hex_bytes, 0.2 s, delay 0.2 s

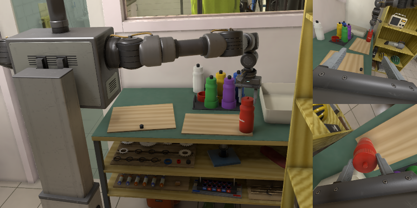R 393 657 1422, 1 100 0, -90 1 43, 56. L -298 550 1547, 98 17 -6, -6 0 -100, 96. Base. Camera 830, -3 41 91, 100 7 0

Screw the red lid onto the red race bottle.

8008018008157FACA892D80080080080080080021B800800800
